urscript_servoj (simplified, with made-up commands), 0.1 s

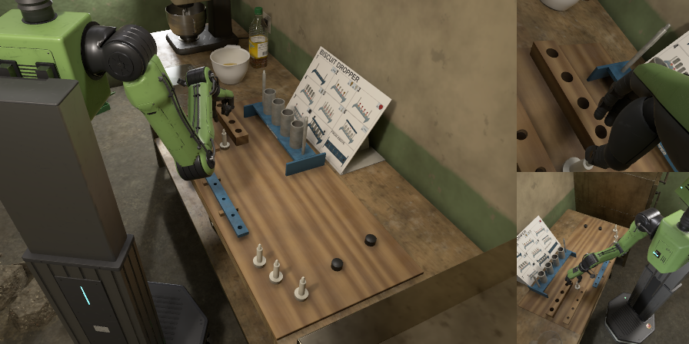R joints -1 19 120 -86 32, 456 -276 138, 0 0 -100, 90 -44 0, 33, tips 15 23 125, 24 71 125, 7 71 125, -10 40 66. Torso joints 887. Base. Camera -752 -554 969, 74 9 -66, 12 -99 0
servoj([-0.0204, 0.3302, 2.0953, -1.5034, 0.5597])
rq_move(167)
set_thumb([0.015, 0.023, 0.125])
set_index([0.024, 0.071, 0.125])
set_middle([0.007, 0.071, 0.125])
set_ring([-0.010, 0.040, 0.066])
set_torso([0.887])
set_base([0.000, 0.000, 0.0000])

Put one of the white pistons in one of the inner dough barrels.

servoj([-0.0215, 0.3328, 2.0956, -1.5031, 0.5627])
rq_move(165)
set_thumb([0.015, 0.022, 0.125])
set_base([0.000, 0.000, -0.0268])
